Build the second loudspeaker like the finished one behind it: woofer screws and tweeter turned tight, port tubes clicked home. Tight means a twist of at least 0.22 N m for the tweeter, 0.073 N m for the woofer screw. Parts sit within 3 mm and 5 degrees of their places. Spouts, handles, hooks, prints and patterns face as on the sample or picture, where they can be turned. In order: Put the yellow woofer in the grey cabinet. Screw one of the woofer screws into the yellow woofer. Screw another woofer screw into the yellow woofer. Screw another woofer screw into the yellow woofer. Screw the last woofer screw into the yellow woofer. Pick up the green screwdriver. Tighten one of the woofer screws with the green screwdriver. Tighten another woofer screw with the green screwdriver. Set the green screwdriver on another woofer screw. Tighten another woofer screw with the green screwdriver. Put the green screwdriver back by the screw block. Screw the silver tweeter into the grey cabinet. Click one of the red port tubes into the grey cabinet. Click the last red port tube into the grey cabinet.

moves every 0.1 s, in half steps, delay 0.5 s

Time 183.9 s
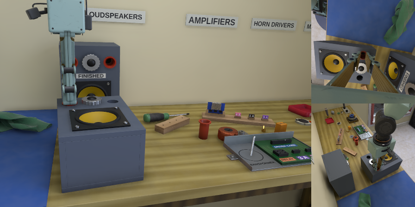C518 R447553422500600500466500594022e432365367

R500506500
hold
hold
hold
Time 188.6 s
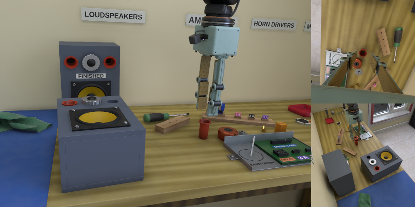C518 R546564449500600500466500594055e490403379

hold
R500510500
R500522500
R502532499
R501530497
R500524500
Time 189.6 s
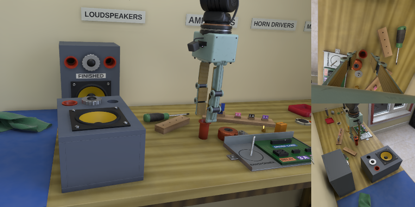C518 R545570449500600500466500594055e491405380

R500500500500500500482
hold
hold
hold
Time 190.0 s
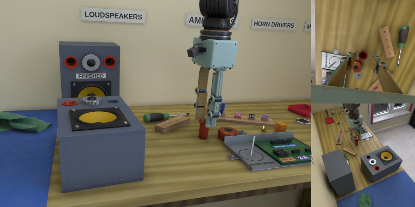C518 R545573449500600500466500594055e492407381

hold
hold
hold
hold
R500488500
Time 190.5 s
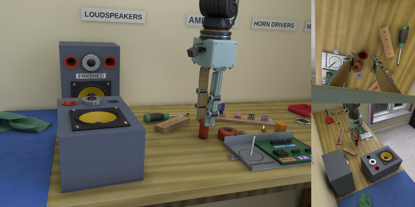C518 R545573449500600500466500594039e492407381

R500474500
R500454500
R496442499
R477434495
R452436490
R424438483
R405440477
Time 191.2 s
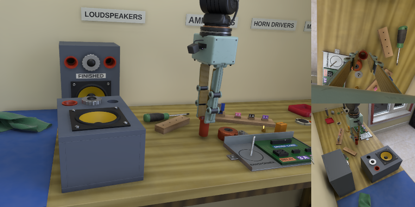C518 R545569449500600500466500594038e492406381

R393444474
R389448474
R387452475
R386454473
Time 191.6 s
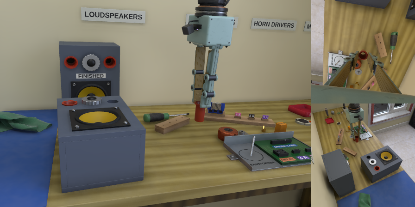C518 R539556448501600501466499594038e486396376

R386456473
R386458473
R391462475
R398468477
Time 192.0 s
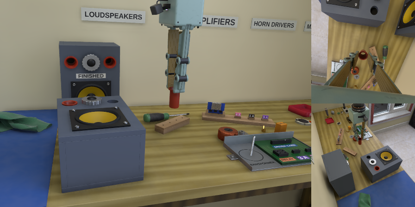C518 R516544442502600502467499594038e471380370

R416480479
R435492485
R463514492
R482530498
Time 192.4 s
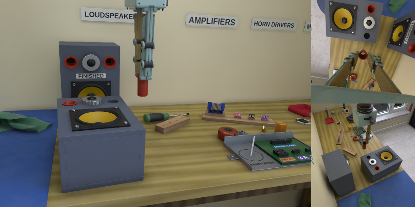C518 R492535436502600502467499594038e454367362

R496534501
R500526500
R500514500
R500506500
